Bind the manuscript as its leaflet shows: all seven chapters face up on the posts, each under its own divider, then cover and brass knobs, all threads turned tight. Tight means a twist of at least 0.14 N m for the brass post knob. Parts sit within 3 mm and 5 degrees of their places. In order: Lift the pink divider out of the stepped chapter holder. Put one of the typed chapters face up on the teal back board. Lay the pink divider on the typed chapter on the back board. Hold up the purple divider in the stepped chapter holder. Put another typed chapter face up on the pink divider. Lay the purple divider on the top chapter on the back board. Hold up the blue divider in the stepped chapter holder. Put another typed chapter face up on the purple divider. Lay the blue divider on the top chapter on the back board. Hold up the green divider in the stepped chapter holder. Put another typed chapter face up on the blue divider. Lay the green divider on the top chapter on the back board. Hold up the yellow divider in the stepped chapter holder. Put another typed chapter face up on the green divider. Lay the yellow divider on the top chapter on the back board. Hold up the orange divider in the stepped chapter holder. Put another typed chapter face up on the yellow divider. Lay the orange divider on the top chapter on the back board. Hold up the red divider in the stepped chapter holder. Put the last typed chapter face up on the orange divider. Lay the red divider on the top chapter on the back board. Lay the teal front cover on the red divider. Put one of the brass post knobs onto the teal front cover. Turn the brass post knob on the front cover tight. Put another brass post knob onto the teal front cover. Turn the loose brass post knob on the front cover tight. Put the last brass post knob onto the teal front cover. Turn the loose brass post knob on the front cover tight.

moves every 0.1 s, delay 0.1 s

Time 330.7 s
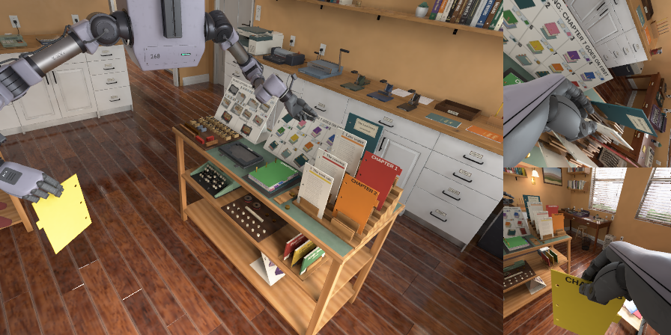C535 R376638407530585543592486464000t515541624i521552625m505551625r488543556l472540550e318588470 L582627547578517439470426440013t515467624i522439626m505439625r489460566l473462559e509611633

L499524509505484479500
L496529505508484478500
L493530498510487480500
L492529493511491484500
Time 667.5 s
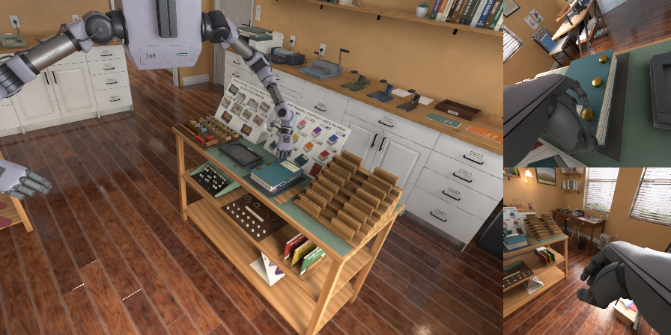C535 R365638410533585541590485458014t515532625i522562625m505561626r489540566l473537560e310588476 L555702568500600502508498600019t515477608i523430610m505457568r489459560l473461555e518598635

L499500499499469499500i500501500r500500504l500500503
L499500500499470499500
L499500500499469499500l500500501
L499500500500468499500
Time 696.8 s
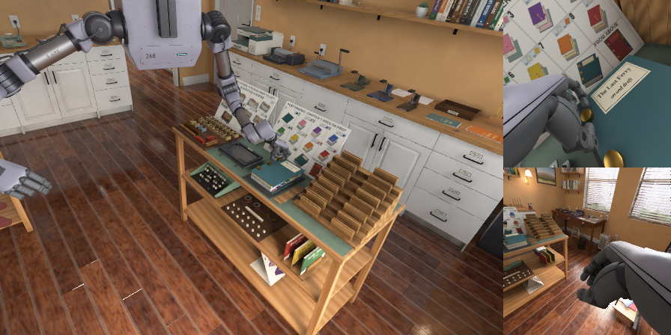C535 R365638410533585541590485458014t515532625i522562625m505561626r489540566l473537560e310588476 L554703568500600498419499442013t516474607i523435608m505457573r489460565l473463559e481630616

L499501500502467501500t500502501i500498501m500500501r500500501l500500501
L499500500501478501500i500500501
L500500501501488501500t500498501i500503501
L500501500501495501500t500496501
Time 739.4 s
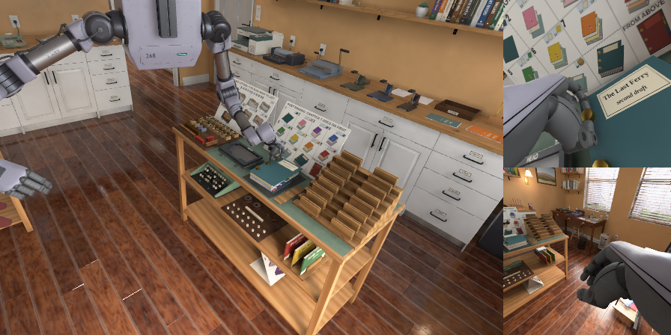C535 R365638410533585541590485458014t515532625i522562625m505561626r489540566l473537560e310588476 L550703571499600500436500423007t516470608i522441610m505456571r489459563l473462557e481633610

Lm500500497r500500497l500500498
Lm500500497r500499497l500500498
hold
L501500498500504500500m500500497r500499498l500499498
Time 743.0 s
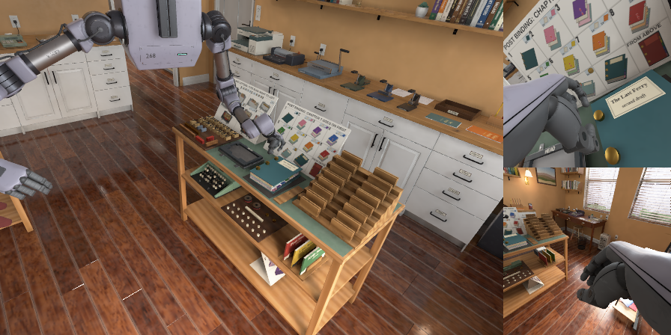C535 R365638410533585541590485458014t515532625i522562625m505561626r489540566l473537560e310588476 L546691567500600500439500421016t516476608i523433608m505456573r489460565l473462559e480632612

L474503476500487500500t500501501i500498501m500500501r500500501l500500501
L482503483500491500500
L492502493500496500500r500500501
L497501498
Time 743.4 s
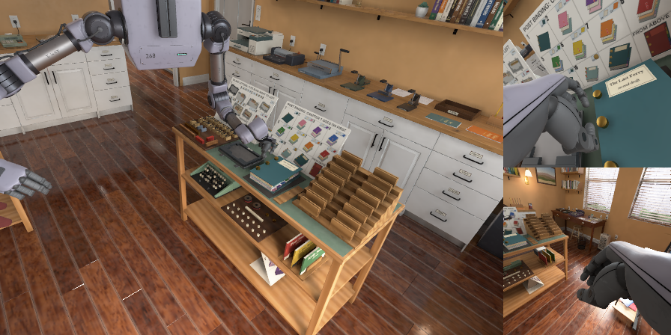C535 R365638410533585541590485458014t515532625i522562625m505561626r489540566l473537560e310588476 L537691559500600500451500413017t516476608i523432609m505456574r489460566l473463560e471637599

hold
hold
L503507499500500501500
L505515498
L506519498500499500500
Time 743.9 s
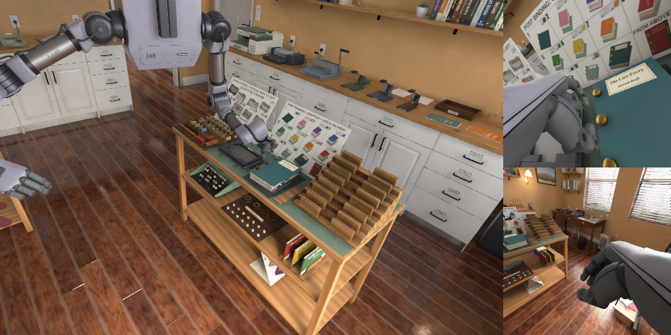C535 R365638410533585541590485458014t515532625i522562625m505561626r489540566l473537560e310588476 L536692558500600500452500412017t516476609i523431610m505456574r489460566l473462560e471637597

L504521499
L502519499
L500515499
L500508500
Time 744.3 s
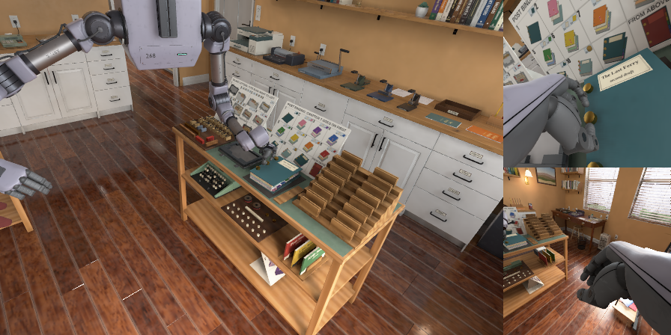C535 R365638410533585541590485458014t515532625i522562625m505561626r489540566l473537560e310588476 L538701557500600500453500412017t516476609i523431610m505456574r489460566l473462560e473638594

Lt500498500i500502500
Lt500494500i500505500
Lt500495500
Li500505500
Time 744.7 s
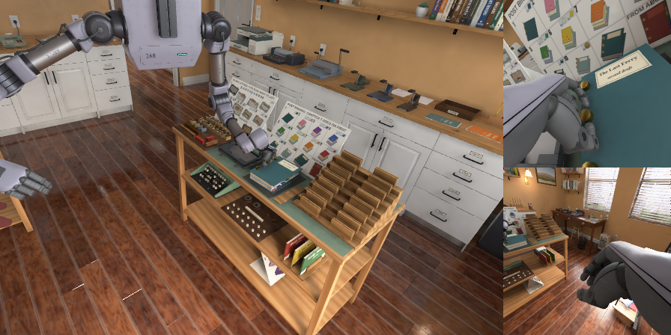C535 R365638410533585541590485458014t515532625i522562625m505561626r489540566l473537560e310588476 L538703557500600500453500412014t516474609i523433610m505456574r489460566l473462560e472638594

Lt500504500i500505500
Li500505500
Lt500502500i500501500
Lt501491497i500507496m500500499r500500499l500500499
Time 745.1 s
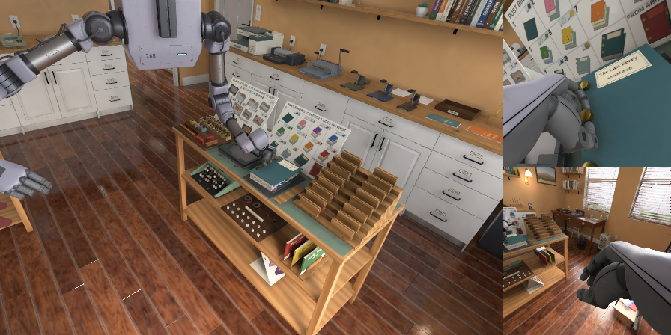C535 R365638410533585541590485458014t515532625i522562625m505561626r489540566l473537560e310588476 L538703558500600500453500412012t516474609i522439610m505456574r489460566l473462560e472638594

Lt502482493i499514491m500500497r500500497l500500497
Lt503478490i499519487
Lt502481491m500500497r500500497l500500497
Lt503479490i499520487m500500497r500500497l500500498
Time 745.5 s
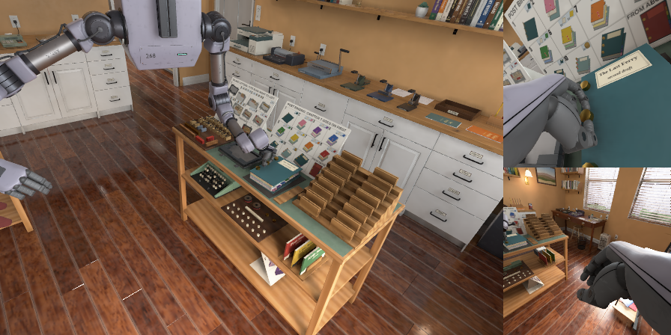C535 R365638410533585541590485458014t515532625i522562625m505561626r489540566l473537560e310588476 L538703558500600500453500412007t516470608i522440609m505456572r489460564l473462557e473638594

Lm500500497l500500498
Lm500500497r500500497l500500498
Lm500500497l500499498
Lm500500497r500499497l500499498
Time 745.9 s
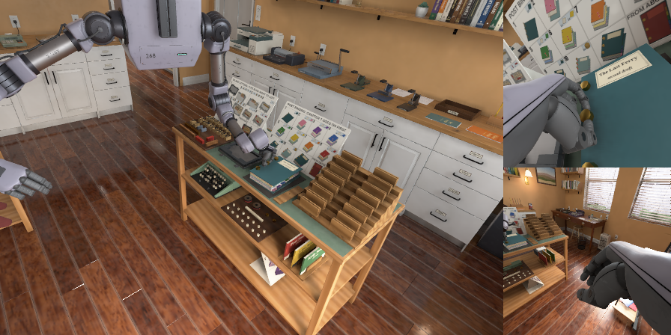C535 R365638410533585541590485458014t515532625i522562625m505561626r489540566l473537560e310588476 L538703557500600500453500412007t515470608i522440609m505456568r489460560l473462555e472638594

hold
Lm500500497r500499498l500499498
L499499499
hold
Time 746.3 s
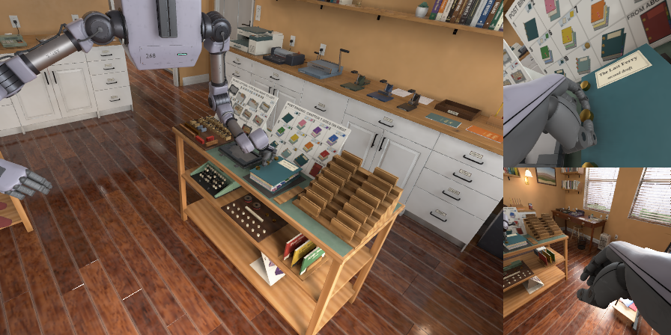C535 R365638410533585541590485458014t515532625i522562625m505561626r489540566l473537560e310588476 L538703557500600501453500412007t515470608i522440609m505456565r488459557l473461552e472638594

Lm500499499r500499499l500499499
hold
hold
L500500499499510501500
L500500499499519501500
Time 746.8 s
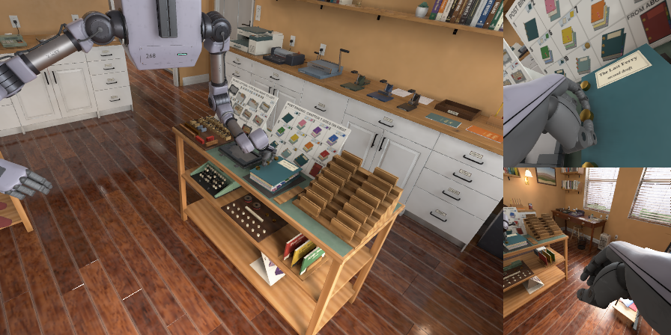C535 R365638410533585541590485458014t515532625i522562625m505561626r489540566l473537560e310588476 L538703557500600501453501412007t515470608i522440609m505455563r488458556l472460551e472638594

L500500500499524500500
L500500499500500500500
hold
hold
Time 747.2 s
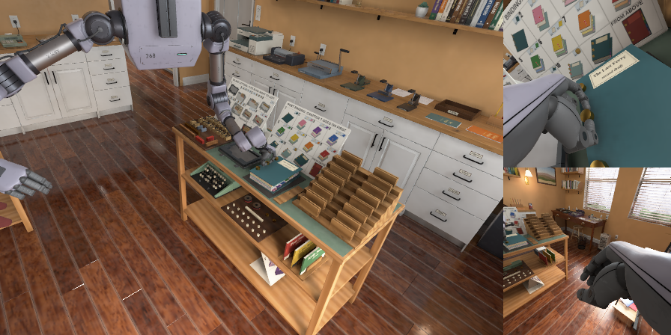C535 R365638410533585541590485458014t515532625i522562625m505561626r489540566l473537560e310588476 L538703557499600501442500419008t516470609i522440610m505455563r488458556l472460551e470637597

hold
hold
hold
L500500500499504500500
L500500500499508500500
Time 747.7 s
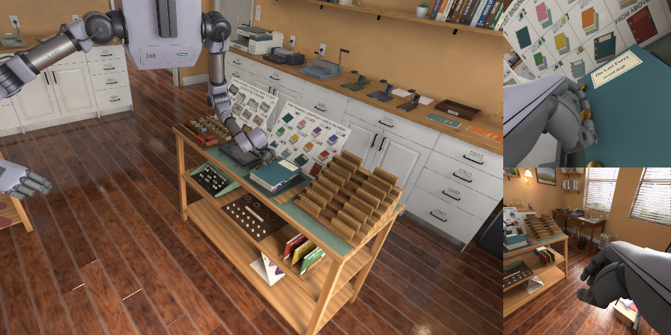C535 R365638410533585541590485458014t515532625i522562625m505561626r489540566l473537560e310588476 L538703557499600501443500418008t516470608i522440610m505455563r488458556l472460551e471638596

L500500500499510500500
L500500500500510500500
L500500499500508500500
L500500500500499500500
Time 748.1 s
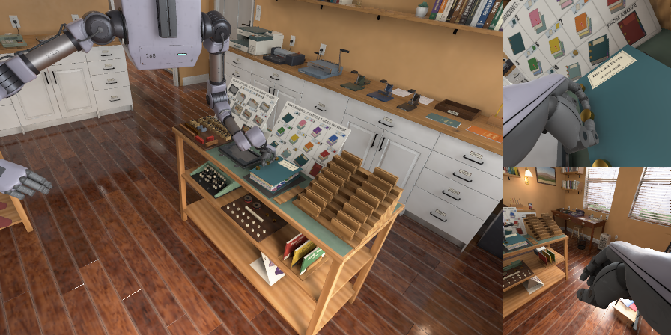C535 R365638410533585541590485458014t515532625i522562625m505561626r489540566l473537560e310588476 L538703558499600500433500425008t518470609i522440610m505455563r488458556l472460551e469637599

L500500500
hold
hold
hold
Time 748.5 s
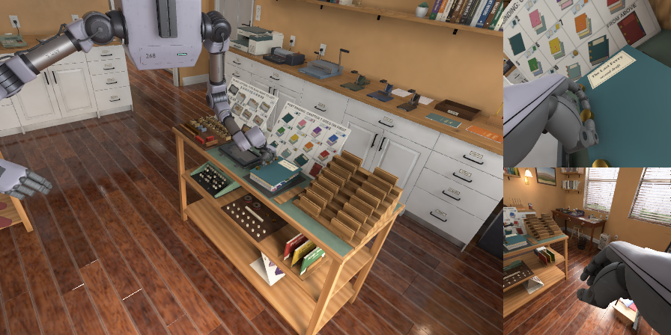C535 R365638410533585541590485458014t515532625i522562625m505561626r489540566l473537560e310588476 L538703557499600501435500424008t518470609i522440610m505455563r488458556l472460551e469637598

L500500500499503500500
L500500500499506500500t499479489r500499500
L500500500499508500500
L500500500500508500500
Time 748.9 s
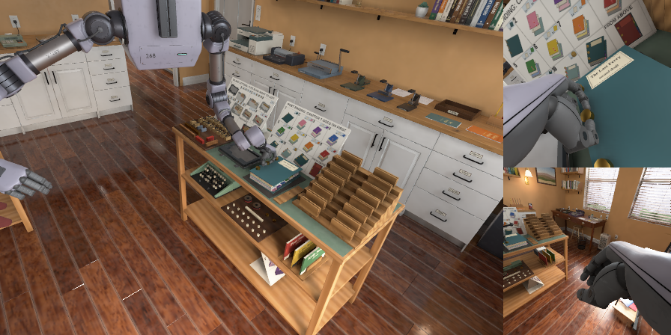C535 R365638410533585541590485458014t515532625i522562625m505561626r489540566l473537560e310588476 L538703558499600500431500428008t518470609i522440610m505455563r488457556l472460551e469637599

L500500499500508500500
L500500499500508500500
L500500500500499500500
hold
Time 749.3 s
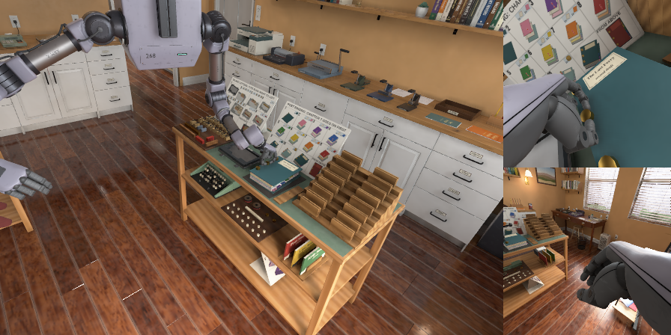C535 R365638410533585541590485458014t515532625i522562625m505561626r489540566l473537560e310588476 L538703558500600500425500434008t518470609i522439610m505455563r488457556l472460551e468636601

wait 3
Lt500483492i499518489
Lt500493497i500507496
Lt500501500i500500501
Li500499500
Lt500501500i500499500
Lt500501500i500499500
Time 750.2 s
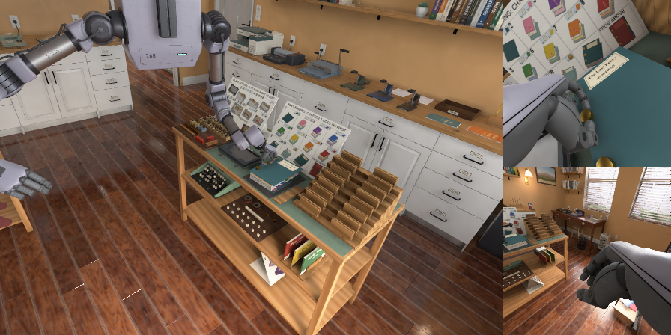C535 R365638410533585541590485458014t515532625i522562625m505561626r489540566l473537560e310588476 L538703557500600500427500431010t517472609i522438610m505455563r488457556l472460551e468637600

Lt500503500i500497500
Lt500507500i501492499m500501503r500501502l500501502
Lt499506499i501491499m500501507r500501505l501502505
Lt499503500i501495500m500502507r500501505l501502506
L500499500t499500500m500500506r500501505l500501505
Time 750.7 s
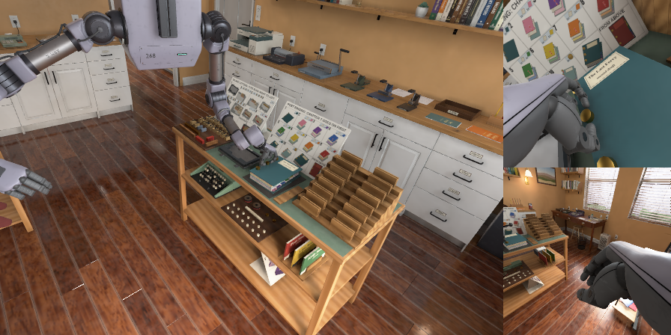C535 R365638410533585541590485458014t515532625i522562625m505561626r489540566l473537560e310588476 L538703558499600500427500431019t517478609i523431610m505456566r488458558l473461553e468637601

L500494500m500500505r500501504l500500504
L499488500r500502504
L499479499
L499472499t500501500i500499500r500501502
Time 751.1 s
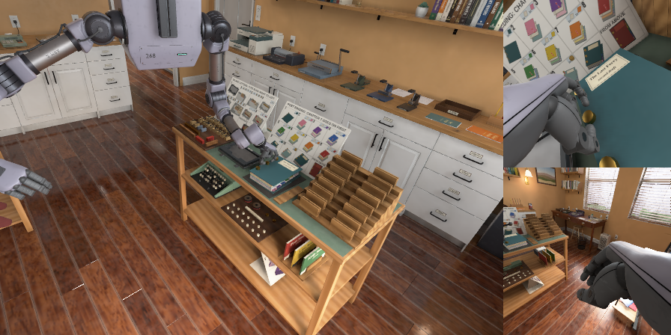C535 R365638410533585541590485458014t515532625i522562625m505561626r489540566l473537560e310588476 L538700557500600500427500431020t516478609i523430610m505457573r489459564l473462559e468636601

L497467496t500504500i501495500m500500501
L493465493t500508501i501492501
L486461486t500508502i501493502
L481457480t500505502
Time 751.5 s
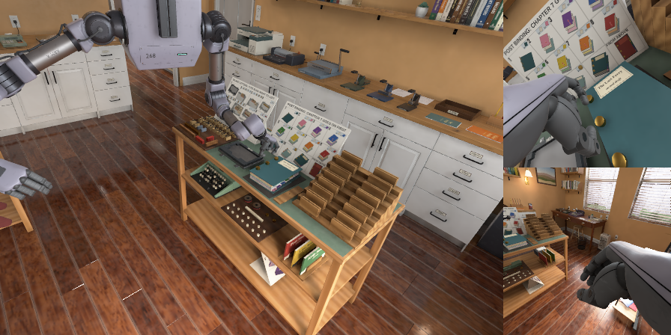C535 R365638410533585541590485458014t515532625i522562625m505561626r489540566l473537560e310588476 L537689556500600500427500432024t516480609i523426610m505457574r489460566l473462559e466636602

L479456478
L480460479
L484470484
L490482490
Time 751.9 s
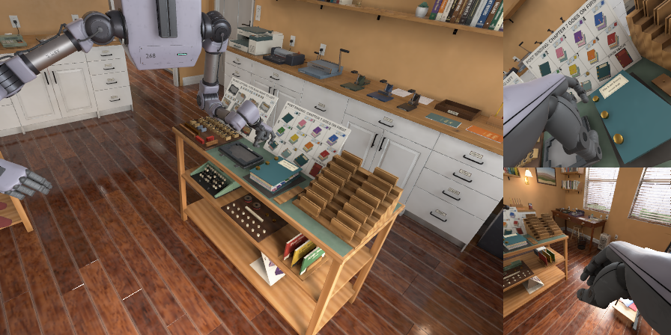C535 R365638410533585541590485458014t515532625i522562625m505561626r489540566l473537560e310588476 L529671549500600500427500432033t516487611i524421612m505457574r489460566l473462559e457638591

L495491496
hold
L500500499
hold
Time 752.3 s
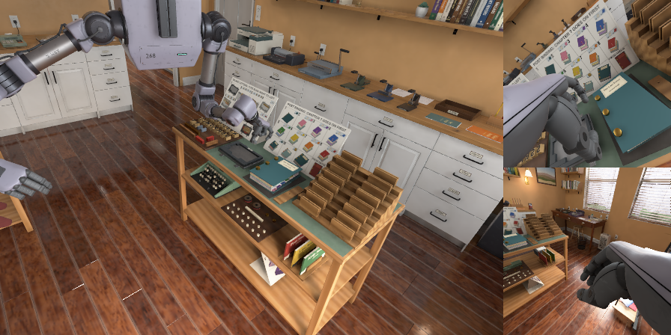C535 R365638410533585541590485458014t515532625i522562625m505561626r489540566l473537560e310588476 L526664546500600500427500431033t516487611i524421612m505457574r489460566l473462559e454637586

hold
hold
hold
hold
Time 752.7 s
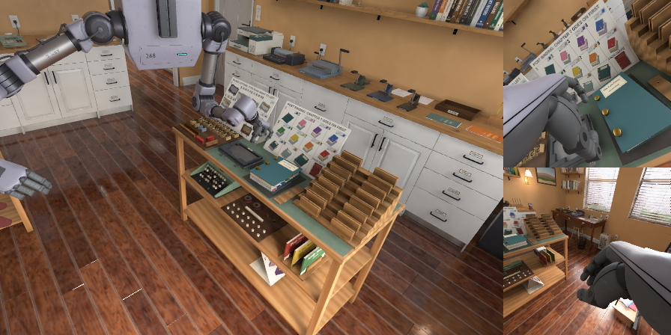C535 R365638410533585541590485458014t515532625i522562625m505561626r489540566l473537560e310588476 L526664545500600500427500431033t516487611i524421612m505457574r489460566l473462559e454638585

hold
hold
hold
hold
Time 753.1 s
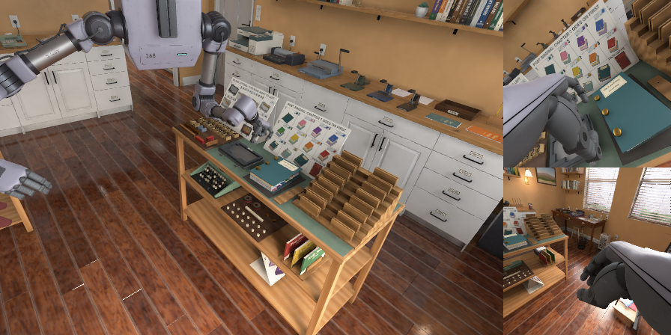C535 R365638410533585541590485458014t515532625i522562625m505561626r489540566l473537560e310588476 L526664545499600500427500431033t516487611i524421612m505457574r489460566l473462559e454638585

done
